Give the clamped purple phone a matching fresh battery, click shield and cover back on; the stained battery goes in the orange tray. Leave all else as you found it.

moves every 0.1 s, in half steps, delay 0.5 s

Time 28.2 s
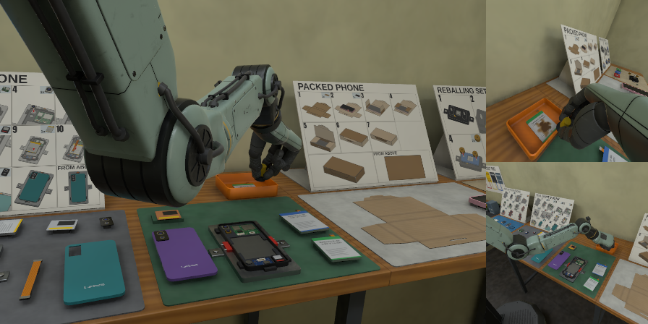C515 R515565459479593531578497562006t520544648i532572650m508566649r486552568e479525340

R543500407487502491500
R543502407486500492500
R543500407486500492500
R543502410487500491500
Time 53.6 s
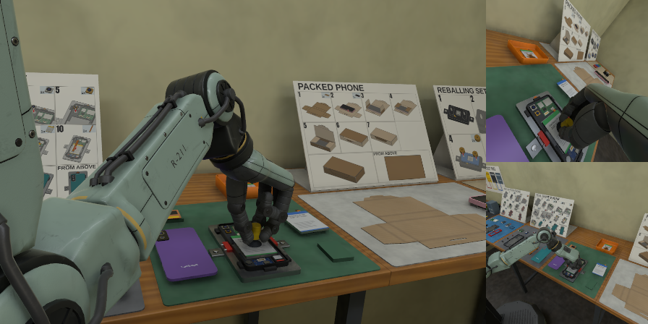C515 R507573399502600504576496565007t519544648i531570649m507570649r487552567e464541294

R502510503494500509500t503528488
R506508506482500521500t503527489i496485494m499489495
R508510509478500528500
R511510510474500530500t503526489i496486494m499490496
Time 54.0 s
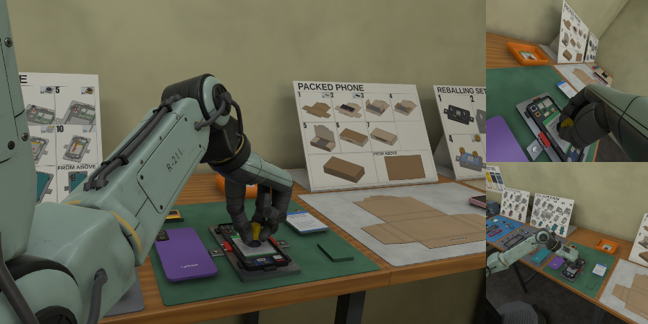C515 R507574400504600508576492565006t519545648i531570649m508570649r487552567e463541293

R512510511474498530500t504527489
R514510510474498530500t504529488m500492497
R514510510474500530500t505533486
R514510510474500530500
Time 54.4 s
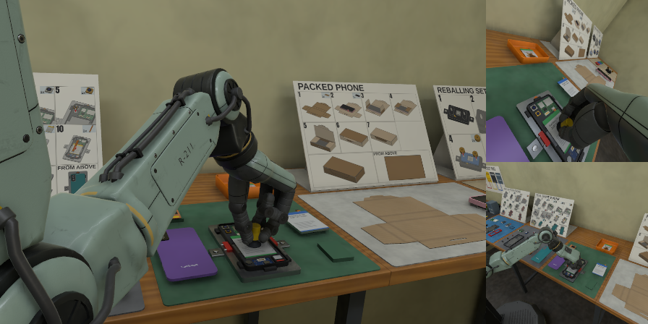C515 R507574400495600501576503564006t519544648i531569649m508569648r487552567e464541296

R510510508480500522500
hold
hold
R494492501505500490500
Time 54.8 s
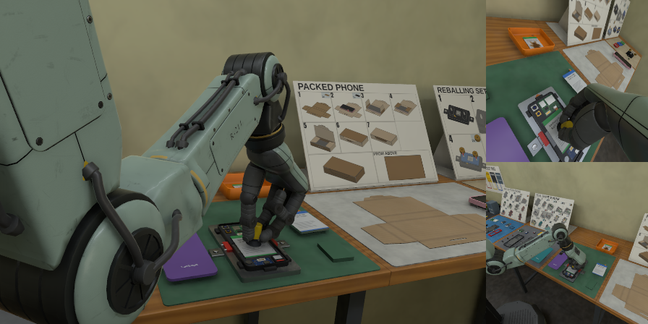C515 R509574401474595483572531562007t519541649i530567648m507567647r487552567e472538312

R484478508512500481500
R455476523514500477500t503530487i498485494m500491496
R428482540512500478500t503526489i498486495m500491496
R411492551512500478500t503527489
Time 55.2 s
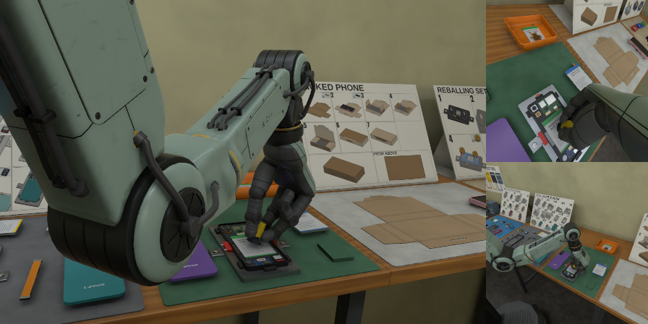C515 R510573402462589473568546558007t519542649i530567648m507567647r487552567e478533322

R407498558512500478500t503528488i497485494m500490495
R407502558512500481500
R407500558513500483500t503527489m500490496
R408498557513500483500
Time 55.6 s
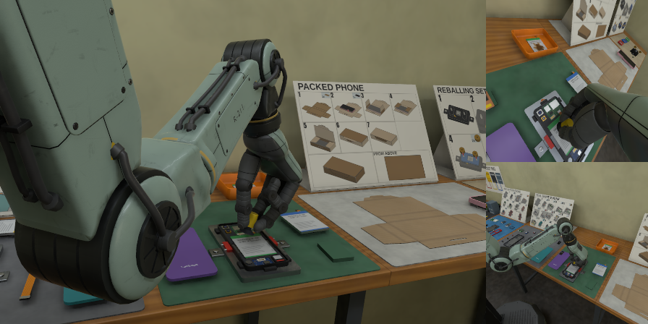C515 R504570406475595481573532561006t519544648i531570649m508570649r487552567e474535319

R412500552512500481500
R431506541509500485500
R454508529507500493500
R478506514503500498500
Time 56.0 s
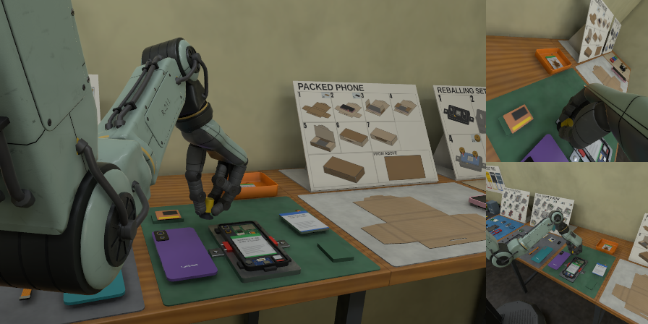C515 R484569418490599490577514562006t519545648i531570649m508570649r487552567e465536320

R492504505
Rt502520493i497489496m499493497
Rt502517494i497490497m499494498
hold
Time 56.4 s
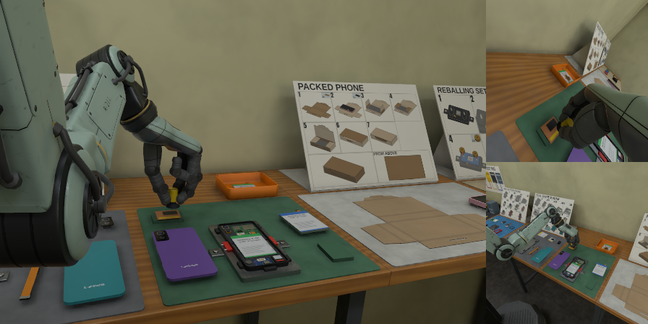C515 R467570429503600498578499563006t519545648i531570649m508570649r487552567e457534325

hold
R501510497501498497500
R502520496
R501522497501498497500
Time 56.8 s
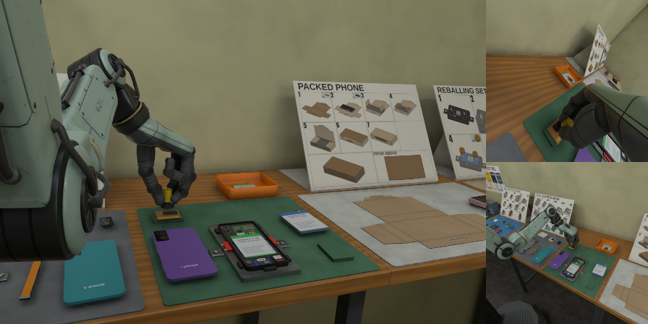C515 R465571430504600498578498563007t519545648i531570649m508570649r487552567e455533326

R500516500
R499512498
R499508498
Rt503518493i498488495m501493497
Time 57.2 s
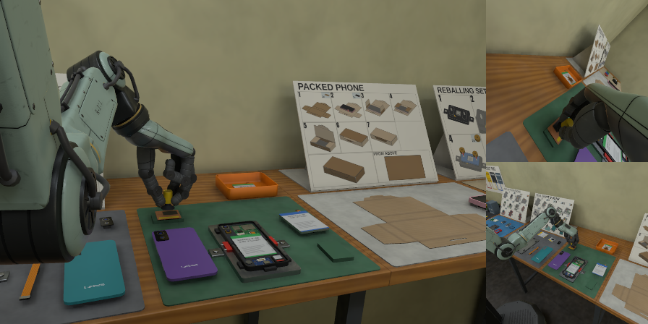C515 R465572430505600499577497564007t519545648i530571650m507571649r487552567e455534325

R500502500t503521492i498487495m500492497
R502494499t503524490i497485494m500490496
R500484500t504527488i497484493m500489495
R500470500t503521492i497487495m500492497
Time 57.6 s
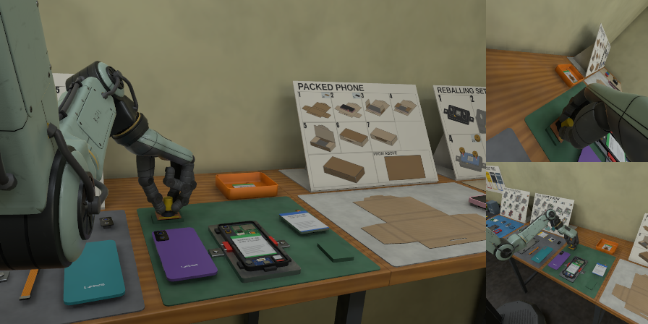C515 R465575430506600499577496564007t519545648i530571650m507571649r487552567e456534324

R500464500t503518493i498488495m500493497
R500476500
hold
R500500500
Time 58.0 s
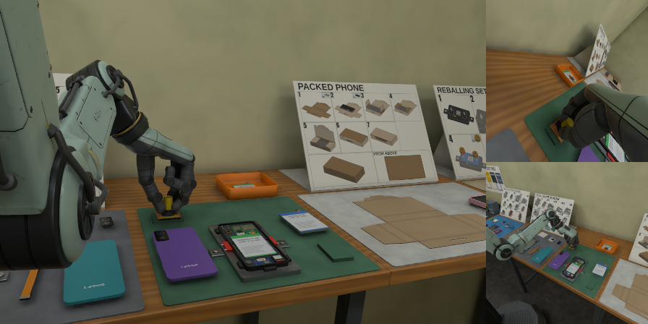C515 R465574429505600499577496564006t519545648i530570649m508570649r487552567e456534324

Rt503521493
R505500497t503522492i497488495m500492497
R526500489
R549500481t503521492
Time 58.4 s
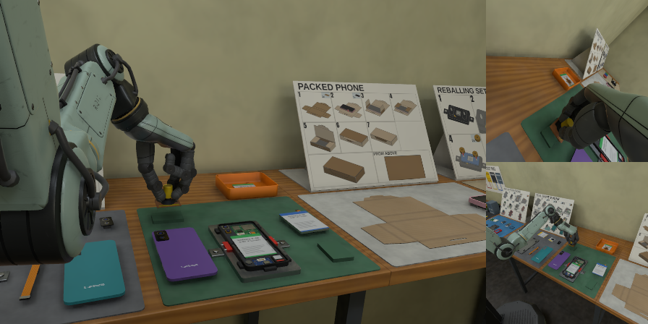C515 R465569429505600499577496564007t519544648i531570649m508570649r487552567e455534325

R570500473
R582498470
R585500466t504525490i497485495m500490496
R586500468t504528488i497484494m500488495
R581500468499502498500t505529487i497483493m500488494
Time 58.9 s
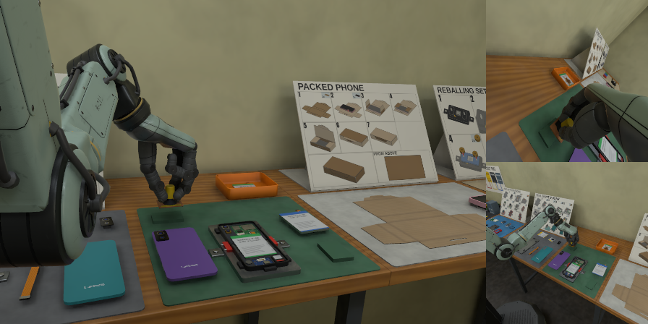C515 R468569429506600499577496564006t519545648i531570649m508571649r487552567e456534324

R576500471t504528488
R559508477t504527489m499489495
R539516483t504526489i496485494
R518516491t504525489
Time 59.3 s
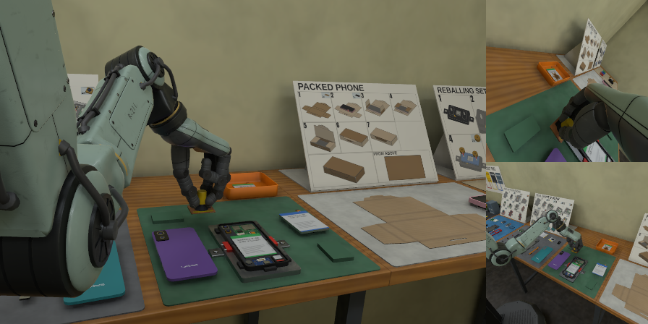C515 R485568422505600499577497564006t519545648i531570649m508571649r487552567e462536318

R505512497t504522491i496487495m500491496
Rt504516495i497490496m500494498
hold
R500500500t504516494
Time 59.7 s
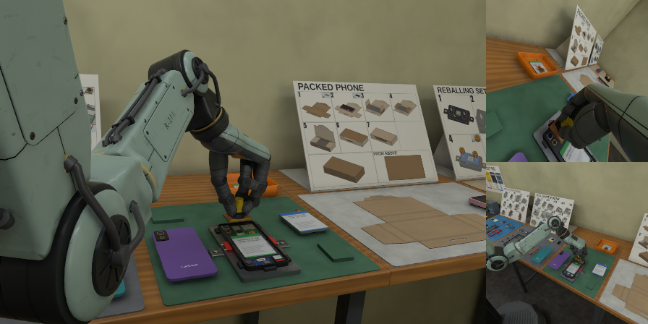C515 R501569417505600499577497564006t519545648i532569649m508571649r487552567e465538313

Rt503517494m500494497
hold
R498504501501502502500
R499506503501506502500t503518493i497488495m500493497
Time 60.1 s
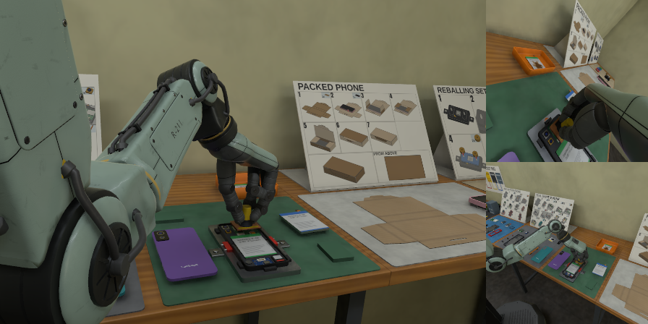C515 R503572415506600499577497564006t519545648i531570649m508571649r487552567e466538312

R501506502
R500508500t504519493
R499510498t504520493m500492497
R499510498499500503500t504521492i498487495
